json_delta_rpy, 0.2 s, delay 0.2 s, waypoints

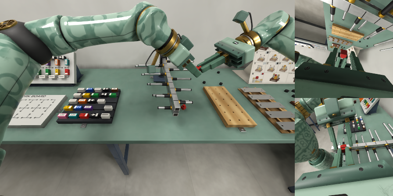R 600 -58 254, -37 78 -51, 91 42 -1, 11. L 585 -28 248, 33 -69 -64, 90 43 0, 40. Base. Head 17 43. Camera 213 24 431, 70 22 -68, 29 -96 0

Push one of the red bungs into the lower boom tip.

{"right": {"position": {"x": -0.1, "y": 0.1, "z": 0.0}, "grip": 0.00}, "left": {"position": {"x": 0.2, "y": 0.2, "z": 0.4}, "rotation": {"roll": -0.1, "pitch": 0.0, "yaw": -0.2}, "grip": 0.00}, "base": {"forward": 0.0, "left": 0.1, "turn_left": 0.0}}
